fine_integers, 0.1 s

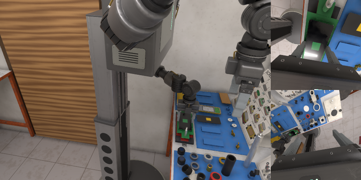R 380 -240 481, 0 0 -100, 0 -100 0, 110. L 256 154 59, 0 0 -100, 99 15 0, 67. Base. Camera 267 -738 775, -28 80 -53, 94 34 1
37999,-24023,48060,31411,0,-4,11000,25647,15355,5892,-20447,-23827,-45,6735,0,0,0

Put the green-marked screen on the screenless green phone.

38007,-24003,48062,31407,-6,4,11000,25628,15363,5899,-20448,-23833,-50,7835,0,1,3
